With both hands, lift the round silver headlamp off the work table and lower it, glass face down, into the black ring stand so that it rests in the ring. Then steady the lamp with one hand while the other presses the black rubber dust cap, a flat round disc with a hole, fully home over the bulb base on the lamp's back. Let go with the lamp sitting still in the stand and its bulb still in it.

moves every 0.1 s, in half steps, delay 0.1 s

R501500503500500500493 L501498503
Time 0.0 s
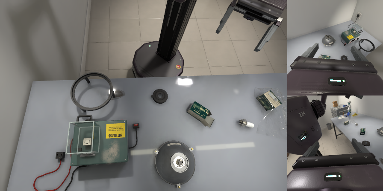C568 R484598412594528480476511404110e424594505 L569583329454548426415500553110e656589407

R509506476499506502500 L493506480503498499500e499470485
R525516434500518504485 L480516445508492496500e489444451
R533522406500524504500 L472524421510490495500e476450416
R532524399500526506486 L470526416510490495500
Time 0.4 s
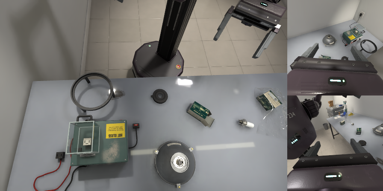C568 R488601400590530470465510407095e424598498 L565586318458553426413500549110e653581398

R533524401500528506500 L471526419510490495500
R534522404500528506493 L472520421510488497500
R533524406500528506500 L473520424510488497500
R532522403500528506492 L472522421510488495500
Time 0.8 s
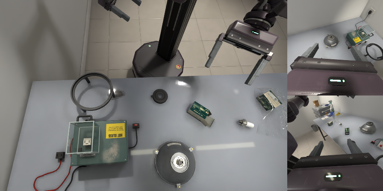C568 R495607377581535453447509416081e425602484 L559591299466560428409498542110e643580377

R532524403502528507500 L470522420510490495500
R530524404500528506493 L470524420510490495500e424518424
R531524405500528506500 L472522421510488495500e419514431
R531522405500526506492 L471518423508488495500e416510439
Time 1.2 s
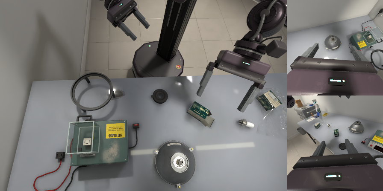C568 R503612355568539438431507428066e431604468 L553597281474568432406498534110e627583360

R531522407500526506500 L471520425508490495500e419500448
R529524406500528506493e524502458 L469520422510490495500e420486457
R530522404500528506500e550498423 L472518421510490495500e415478464
R530522404502528507494 L472516421508488495500e407478469
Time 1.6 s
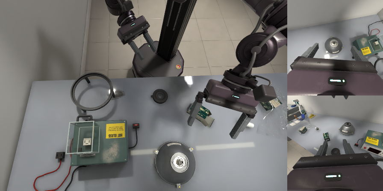C568 R509617334553541426418503443051e440604452 L546603263481575436404499527110e609581351

R531522413502526507500 L474514428506490496500
R524518426500522506500 L476512438505492498500
R516510452499514504500 L487506461503494497500
R504502482499508502500 L494496487501496498500
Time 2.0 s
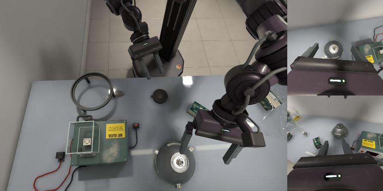C568 R515622317540544419410500456045e451602440 L541607249488579440402500520110e592577346

R500498500
hold
R501498503
hold
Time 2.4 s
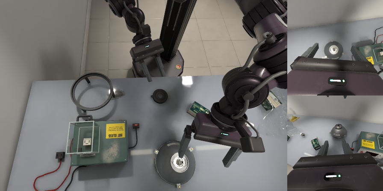C568 R515622317538544419409500457045e451602439 L541606249488579440402500520110e591577346

hold
hold
L500496504
hold
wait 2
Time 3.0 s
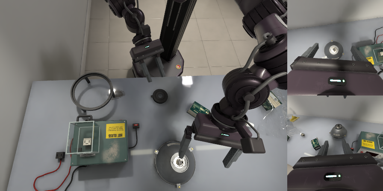C568 R515622317538544419409500457045e451602439 L541606248488579440402500520110e591577346

hold
R500496506 L499496508
hold
L502496507
hold
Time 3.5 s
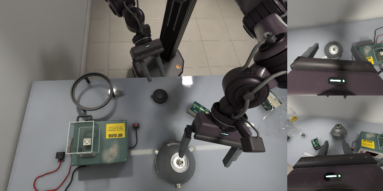C568 R515622317538544419410500457045e451602439 L541606249488579439402500520110e592577346

hold
hold
R500504504e503508497 L498502506e492504499
R500514504e503518497 L498514506e492516499
R499526504e503530497 L500526504e492528499
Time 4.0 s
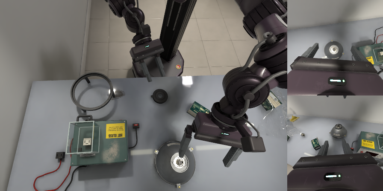C568 R515623317538544419410500457045e451604439 L541607249488579439402500520110e592578346

R499536502e503538497 L501536503e492538499
R499546502e503544497 L501544503e496544499
R501548503e503544499 L500548504e496544499
R500546504e503544499 L500546504e496544499
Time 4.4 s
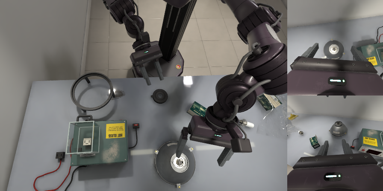C568 R515632317538544419410500457045e451613439 L541617249488579440402500520110e592588346

R500536504e503538497 L500536504e494540500
R499532504e503536497 L500530504e492536499
R500532504e503534497 L500530504e492534499
R500532504e503534497 L500532506e492534499
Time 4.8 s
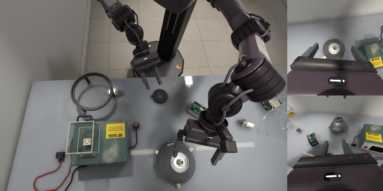C568 R515641317538544419410500457045e451622440 L541625249488579439402500520110e592596346

R499534502e503536497 L500536504e494536500
R499534502e503538497 L500534504e492536499
R501538503e503540497 L499536504e492540499
R500538504e503540497 L499536504e492540499
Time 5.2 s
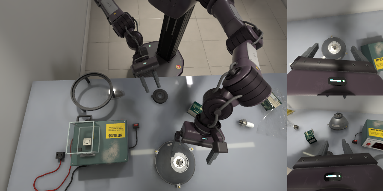C568 R515649317538544419410500457045e451630439 L541634249488579439402500520110e592604346

R499536504e503538497 L500536504e492538499
R499534502e503538497 L500534504e492538499
R501536503e503540497 L500536504e494540500
R501538503e503540497 L500538504e492540499
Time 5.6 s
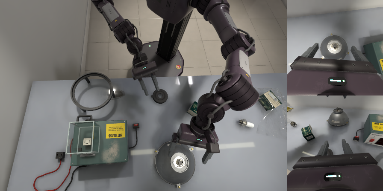C568 R515658317538544419410500457045e451639439 L541642249488579439402500520110e592613346

R499532502e503538497 L501530503e490538498
R499518504e503528497 L499518504e487528500
R500506504 L499508504
hold
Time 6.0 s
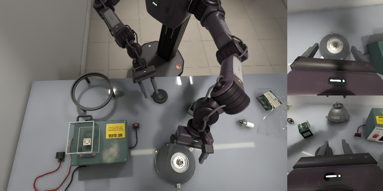C568 R515664317538544419410500457045e451645439 L541649249488579440402500520110e591619346

hold
hold
hold
L498524493500500500493
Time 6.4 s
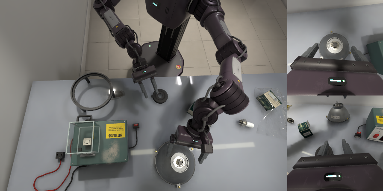C568 R515664317538544419409500457045e451645439 L541648249488579440402500520110e591619346

L494548481500500500487
L495548479
L497536486499502502484
L496524492
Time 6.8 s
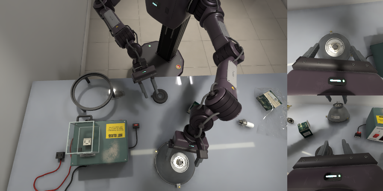C568 R515664317538544419409500457045e451645439 L540658244488579440402500520094e589622346

L498516495
L499508497
hold
hold
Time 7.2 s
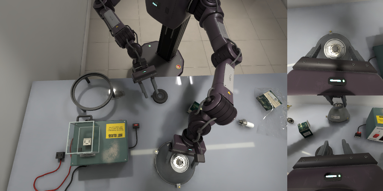C568 R515664317538544419410500457045e451645439 L540661243487579440402499521094e588623346

L500496504498500499460
L500498504500500500460
L500498504500500500460
hold
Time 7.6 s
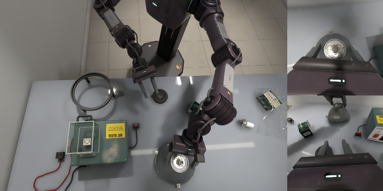C568 R515664317538544419410500457045e451645439 L540661243487579440402499521094e589623346

hold
L500498504500500500460
L500498504500500500460
L500498504500500500490
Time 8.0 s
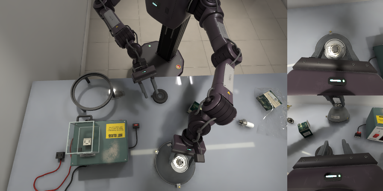C568 R515664317538544419410500457045e451645439 L540661243487579440402500521071e589623346

L500498504500500500490
L500498504500500500490
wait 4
L493498523500508500500
L488498544500518500500
L485498563500526500500
L481498572500530500500
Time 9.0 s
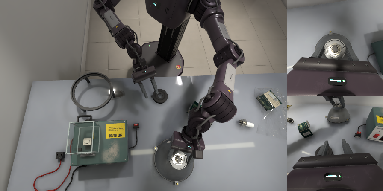C568 R515664317538544419410500457045e451645439 L538661248482578441404500529071e597626347

L479498578502532501500
L478498575500532500500
L477498577500532500500
L480498576500532500500
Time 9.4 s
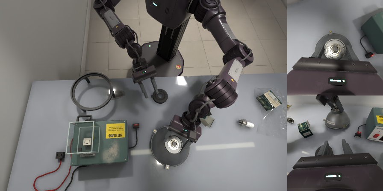C568 R515664317538544419410500457045e451645439 L533661264468579447414500552071e608628350

L481498574500532500500
L481498572500532500500
L482498566502528501500
L486498555500522500500
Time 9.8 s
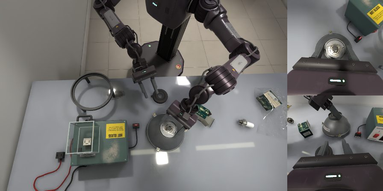C568 R515664317538544419410500457045e451645439 L529661280456579456429500571071e615629353

L492498533500514500500
hold
hold
hold
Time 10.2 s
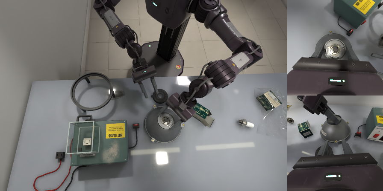C568 R515664317538544419410500457045e451645439 L528661286453579460436500577071e617629354

hold
hold
L499498497
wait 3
R509524482500500500495
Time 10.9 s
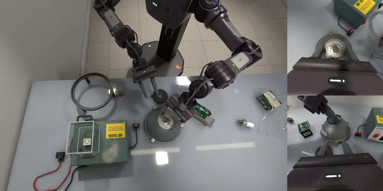C568 R515664317538544419409500457045e451645439 L528661285453579460436500576071e616629354

R518546464500498500491
R519548462
R513534471498500499489
R510520478
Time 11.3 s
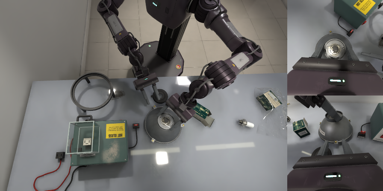C568 R518673310539544419410500457036e459647434 L528661285453579460436500576071e616629354

R506512485
R505504493
hold
hold
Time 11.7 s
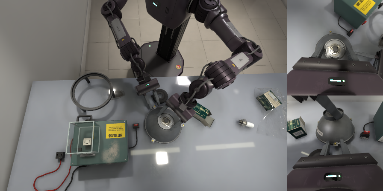C568 R520675307539544419410500457034e462647433 L528661285453579460436500576071e616629354

R499498504499500502466
hold
R499498502500500500500
hold
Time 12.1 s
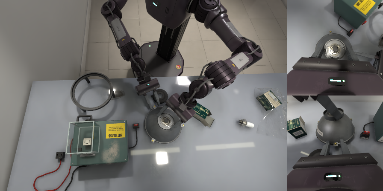C568 R520675307539544419410500457034e462647433 L528661285453579460436500576071e616629354

hold
hold
hold
hold
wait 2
